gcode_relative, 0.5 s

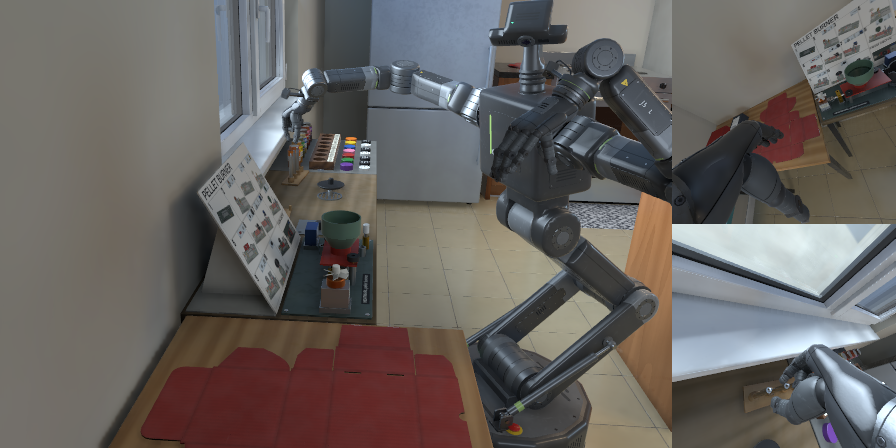R 533 -612 165, -1 1 -100, 41 -91 -1, 11, tips 15 28 125, 15 65 125, 6 44 74, -10 40 66, -21 39 60. L 327 427 334, 0 0 -100, -100 0 0, 96, tips 15 12 123, 21 -106 124, 4 -106 125, -13 -107 122, -28 -104 102. Base. Camera 962 1341 630, -27 -89 -36, -96 28 2

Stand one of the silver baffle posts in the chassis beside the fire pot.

T1 G91 G1 X-0.6 Y-10.5 Z-26.2 A0.0 B0.1 C-2.1 S11.2
T2 G91 G1 X0.1 Y-0.1 Z0.0
